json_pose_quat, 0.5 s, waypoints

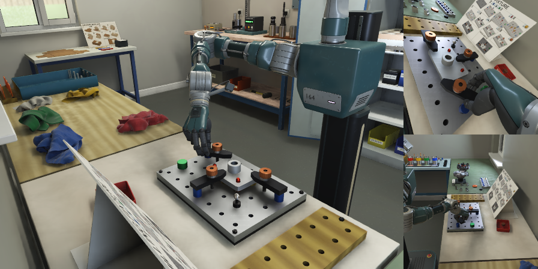R 447 -150 43, -10 16 -98, 83 55 0, 24, tips 15 28 124, 24 67 125, 6 67 125, -10 42 56, -22 42 51. Base. Camera 965 539 484, -54 -74 -41, -80 60 -4
{"arm": {"position": [0.447, -0.150, 0.043], "rotation": [0.082, -0.471, -0.877, -0.046], "gripper": 0.024, "thumb": [0.015, 0.028, 0.124], "index": [0.024, 0.067, 0.125], "middle": [0.006, 0.067, 0.125], "ring": [-0.010, 0.042, 0.056], "little": [-0.022, 0.042, 0.051]}, "base": [0.000, 0.000, 0.000]}

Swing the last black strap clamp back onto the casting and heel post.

{"arm": {"position": [0.444, -0.152, 0.044], "rotation": [0.058, -0.521, -0.851, -0.042], "gripper": 0.009, "thumb": [0.019, 0.063, 0.109], "index": [0.021, 0.049, 0.119], "middle": [0.005, 0.049, 0.117], "ring": [-0.011, 0.042, 0.056], "little": [-0.021, 0.041, 0.052]}}
